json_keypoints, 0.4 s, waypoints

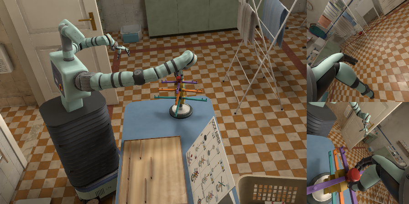R 570 -436 267, 1 1 -100, 10 100 1, 40, tips 12 13 104, 20 66 105, 5 65 105. L 507 241 149, 0 0 -100, -100 0 0, 81, tips 13 10 103, 18 -89 104, 3 -90 105. Base. Camera -259 -1679 1256, 36 71 -61, 85 -52 -10
{"right": {"points": [568.4, -437.1, 386.7, 566.8, -465.8, 266.4, 572.5, -406.2, 267.1], "thumb": [12.4, 13.0, 104.2], "index": [20.3, 65.7, 104.9], "middle": [5.4, 65.4, 105.2]}, "left": {"points": [507.1, 241.3, 269.4, 456.4, 241.2, 149.5, 557.0, 241.3, 149.2], "thumb": [12.7, 10.3, 103.3], "index": [17.8, -89.0, 104.3], "middle": [3.5, -89.5, 105.2]}, "base": [0.0, 0.0, 0.000]}

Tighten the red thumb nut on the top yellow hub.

{"right": {"points": [568.5, -435.8, 385.7, 566.1, -460.8, 265.6, 570.8, -410.0, 265.8], "thumb": [12.5, 18.0, 104.1], "index": [20.3, 60.7, 104.9], "middle": [5.4, 60.4, 105.3]}, "left": {"points": [505.9, 241.5, 269.8, 455.3, 241.3, 150.0, 555.9, 241.4, 149.7]}, "base": [0.0, 0.0, 0.001]}
